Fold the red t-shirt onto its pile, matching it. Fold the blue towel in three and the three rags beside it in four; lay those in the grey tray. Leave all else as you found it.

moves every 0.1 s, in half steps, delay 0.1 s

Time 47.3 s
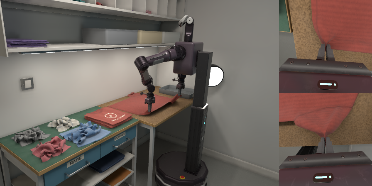C516 R610660769495600504555499584003e650554826 L528673682499600501555500584005e507558624

R534554480e517528487 L514522492508500514500e519516478
R527558484501500502500e500534492 L510524493508500512500e521520478
R519554486e492536492 L507522494507500510500e517516481
R516544489e493532491 L507516494507500509500e515512485
R512532492e496524493 L507512494504500505500e511510488
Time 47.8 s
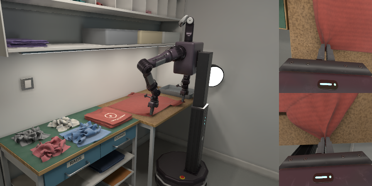C516 R618675763494600505555499584003e653563822 L531679679486599509555500584005e512562618

R510522493 L505508495503500503500e510508491
Le505502495
L502500499501500502500
hold
R502500499
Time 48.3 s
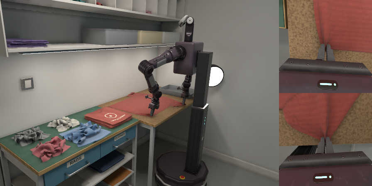C516 R620680762494600505555500584003e652566821 L532681679483598512555500584005e514563616

hold
hold
R502500499
R500502500
hold
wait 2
